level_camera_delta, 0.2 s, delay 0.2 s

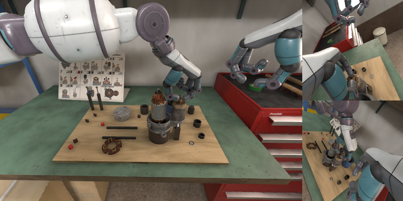R 248 139 308, 0 100 0, -52 0 86, 7, tips 24 39 134, 26 78 136, 9 54 93. L 99 236 394, -7 100 0, -96 -7 -26, 3, tips 24 -41 133, 27 -73 136, 9 -56 79. Base. Camera 436, 0 52 86, 100 0 0

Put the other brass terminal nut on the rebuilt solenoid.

R500500500t500500500i500500500m500500500 L502502499498540500501t500500500i500498500m500500502 B500500500
